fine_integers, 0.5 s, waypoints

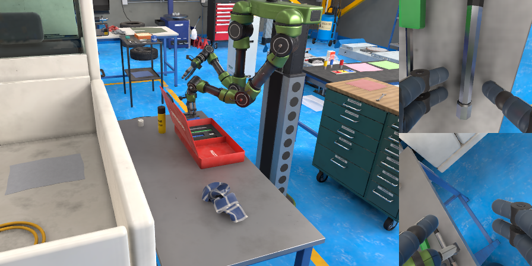R 360 -444 1038, 63 -13 -76, -53 -80 -30, 56, tips 0 -38 145, 12 36 147, -12 36 147. L 378 -293 837, 0 0 -100, -4 -100 0, 35, tips 0 26 145, 12 -26 147, -12 -26 147. Base. Camera 1187 1628 1703, -37 -82 -44, -91 41 2
36009,-44382,103795,-26933,9632,-10379,5650,0,-3778,14540,1152,3581,14695,-1151,3582,14695,37803,-29275,83683,-31376,584,-11,3502,0,2635,14544,1151,-2585,14681,-1152,-2569,14678,0,0,0

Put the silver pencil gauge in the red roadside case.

36037,-44406,103793,-26934,9635,-10374,5657,0,-3736,14609,1151,3553,14660,-1151,3553,14660,37814,-29209,83700,-31373,612,-8,1703,0,1721,14545,1152,-1650,14680,-1152,-1606,14676,4,0,-2
